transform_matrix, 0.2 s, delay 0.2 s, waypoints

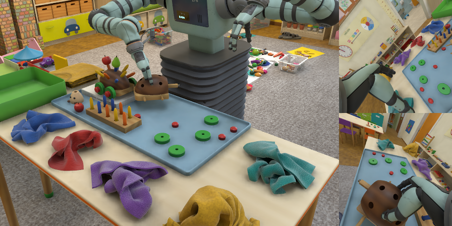R 443 73 115, -33 7 -94, 62 77 -16, 34, tips 12 6 105, 14 68 105, 5 38 53. L 385 408 306, 0 0 -100, -100 0 0, 81, tips 13 10 103, 18 -89 104, 3 -90 105. Base. Camera 1280 909 609, -66 -58 -47, -66 75 -1
right matrix: -0.712 0.618 -0.332 0.443 0.636 0.769 0.068 0.073 0.297 -0.163 -0.941 0.115; gripper: 0.034; thumb: 0.012 0.006 0.105; index: 0.014 0.068 0.105; middle: 0.005 0.038 0.053
left matrix: -0.001 -1.000 -0.002 0.385 -1.000 0.001 -0.002 0.408 0.002 0.002 -1.000 0.306; gripper: 0.081; thumb: 0.013 0.010 0.103; index: 0.018 -0.089 0.104; middle: 0.003 -0.090 0.105
base: 0.000 0.000 0.000

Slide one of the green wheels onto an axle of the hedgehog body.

right matrix: -0.932 0.161 -0.324 0.450 0.214 0.967 -0.136 0.072 0.292 -0.196 -0.936 0.123; gripper: 0.020; thumb: 0.017 0.039 0.098; index: 0.016 0.042 0.100
left matrix: -0.001 -1.000 -0.001 0.385 -1.000 0.001 -0.001 0.408 0.001 0.001 -1.000 0.306
